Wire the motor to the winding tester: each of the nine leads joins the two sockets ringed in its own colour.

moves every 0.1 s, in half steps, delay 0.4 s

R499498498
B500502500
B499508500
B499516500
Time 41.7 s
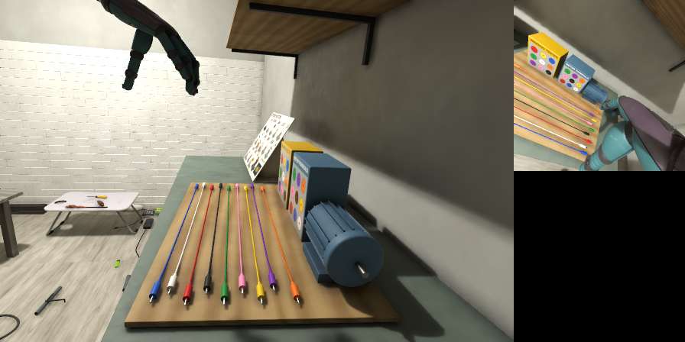C516 R458500378500600500600500496096t515488623i521606624m504606625r487607622l472604602e406397308

B498524500
B498531500
B497538501
R497500500 B497545501
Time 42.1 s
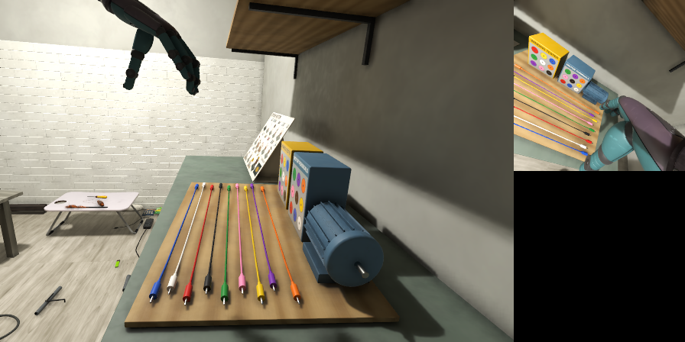C516 R458500382500600500600500496096t515488623i521606624m504606625r487607622l472604602e406397312

B497551500
B496555500
B496559501
B496562501
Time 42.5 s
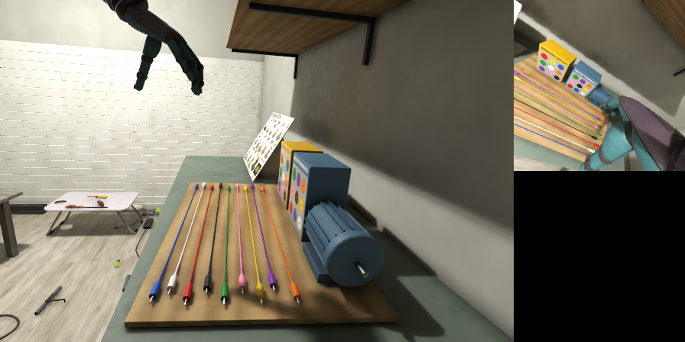C516 R457500397500600500600500496096t515488623i521606624m504606625r487607622l472604602e406397327

B496565500
B495567500
B495568501
B495567501
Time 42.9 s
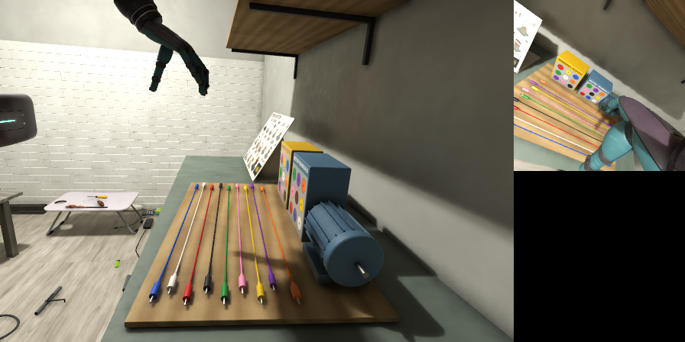C516 R456500422500600500600500496096t515488623i521606624m504606625r487607622l472604602e405397352

B496565501
B496563500
B496560500
B496555501
